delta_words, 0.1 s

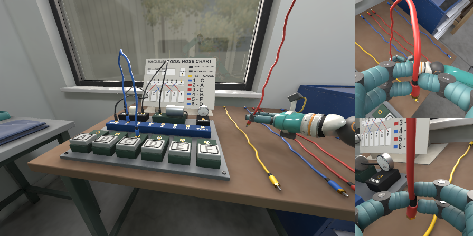R 266 168 405, -48 21 85, 88 19 44, 2, tips 0 -11 129, 12 6 129, -12 9 131. L 190 -191 294, 66 71 24, 50 -17 -85, 3, tips 0 12 129, 12 -6 133, -12 -9 130. Base. Head 0 23. Camera 251, 0 39 92, 100 0 0

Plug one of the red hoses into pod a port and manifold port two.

R left 23 up 38 near 3 tipnear 1 ccw 4 tipright 1 close 2t500510494i500495497m500491496 L left 50 down 17 away 4 tipaway 2 ccw 2 tipright 1 close 3t500489493i500511492m500508495 B500500500
